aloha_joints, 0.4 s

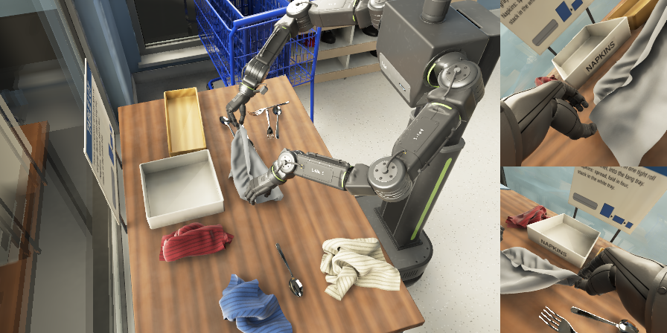R joints 67 48 -88 92 55 -36 58, 592 -162 926, -1 34 -94, 100 9 2, 0, tips 13 34 105, 19 44 106, 3 38 106, -11 38 102, -23 40 92. L joints 59 32 -88 83 32 -48 64, 587 103 846, 0 -7 -100, -99 14 -1, 31, tips 13 -18 104, 18 -60 105, 4 -61 105, -10 -63 102, -23 -65 92. Torso joints 796. Base. Camera 789 919 1906, -14 -66 -74, -97 24 -3
[1.034, 0.563, -1.528, 1.453, 0.564, -0.841, 1.121, 0.38, 0.013, -0.018, 0.104, 0.018, -0.060, 0.105, 0.004, -0.061, 0.105, -0.010, -0.063, 0.102, -0.023, -0.065, 0.092, 1.169, 0.843, -1.534, 1.599, 0.962, -0.624, 1.016, 0.00, 0.013, 0.034, 0.105, 0.019, 0.044, 0.106, 0.003, 0.038, 0.106, -0.011, 0.038, 0.102, -0.023, 0.040, 0.092, 0.796, 0.000, 0.000, 0.000]

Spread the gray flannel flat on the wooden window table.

[0.987, 0.514, -1.533, 1.367, 0.512, -0.787, 1.139, 0.42, 0.012, -0.016, 0.104, 0.018, -0.063, 0.105, 0.004, -0.063, 0.105, -0.011, -0.063, 0.102, -0.023, -0.065, 0.092, 1.169, 0.843, -1.534, 1.599, 0.964, -0.624, 1.014, 0.00, 0.018, 0.070, 0.083, 0.015, 0.022, 0.095, 0.005, 0.028, 0.099, -0.011, 0.039, 0.102, -0.023, 0.040, 0.092, 0.796, 0.000, 0.000, 0.000]
